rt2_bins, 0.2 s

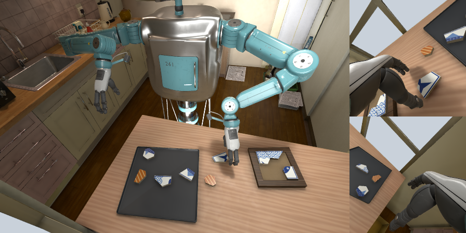R 422 -211 293, 0 0 -100, 100 0 0, 96, tips 15 -12 123, 21 106 124, 4 106 125. L 412 295 55, -1 1 -100, -93 -37 0, 80, tips 15 1 124, 21 -94 125, 4 -94 125. Base. Camera 884 254 765, -65 -26 -71, -28 95 -10

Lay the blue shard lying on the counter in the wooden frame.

0 128 128 128 128 128 128 0 128 128 128 128 128 128 128 128 128 132 111 119 127 127 135 40 128 128 128 128 128 128 128 128 128 128 128 128
